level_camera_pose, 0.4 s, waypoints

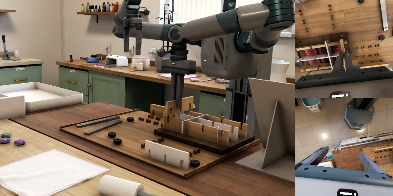R -73 151 1836, 0 100 0, 46 0 -89, 128. L 119 302 1327, 0 100 0, -73 0 68, 9. Base. Camera 425, 1 21 98, 100 -3 0
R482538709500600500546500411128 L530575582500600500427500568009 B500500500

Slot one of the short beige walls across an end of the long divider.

L530580582500600500427500568000
